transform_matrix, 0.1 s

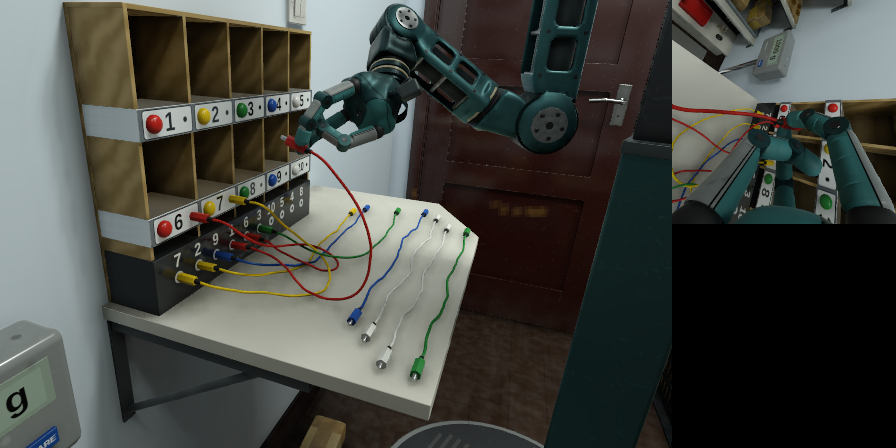R 262 318 241, 24 86 -46, 78 11 61, 19, tips 0 30 106, 10 6 150, -10 6 150. Base. Camera -150 751 353, 60 -72 -35, -76 -65 4
matrix: -0.576 0.782 0.240 0.262 0.504 0.108 0.857 0.318 0.644 0.614 -0.457 0.241; gripper: 0.019; thumb: 0.000 0.030 0.106; index: 0.010 0.006 0.150; middle: -0.010 0.006 0.150
base: 0.000 0.000 0.000

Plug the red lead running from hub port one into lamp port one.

matrix: -0.402 0.895 0.195 0.306 0.448 0.006 0.894 0.353 0.798 0.447 -0.404 0.259; index: -0.010 -0.006 0.136; middle: 0.010 -0.006 0.136
